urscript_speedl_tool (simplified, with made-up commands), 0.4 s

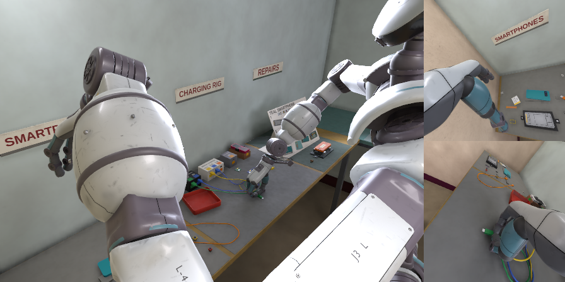R 214 828 1109, -2 100 -1, -85 -2 -52, 0, tips 25 48 132, 28 66 133, 9 55 78. L -267 337 539, 1 100 0, 95 -1 -30, 119, tips 22 14 152, 30 -130 154, 6 -130 154. Base. Camera 825, 0 44 90, 100 0 0

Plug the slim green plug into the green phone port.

right: speedl(in_tool([0.001, 0.003, -0.013, 0.00, 0.00, 0.00]), a=5)
right: rq_move(255)
right: set_thumb([0.000, 0.000, 0.000])
right: set_index([0.000, 0.000, 0.000])
right: set_middle([0.000, 0.000, 0.000])
left: speedl(in_tool([0.000, 0.000, 0.000, 0.00, 0.00, 0.00]), a=5)
left: rq_move(0)
left: set_thumb([0.000, 0.000, 0.000])
left: set_index([0.000, 0.000, 0.000])
left: set_middle([0.000, 0.000, 0.000])
set_base([0.000, 0.000, 0.000])
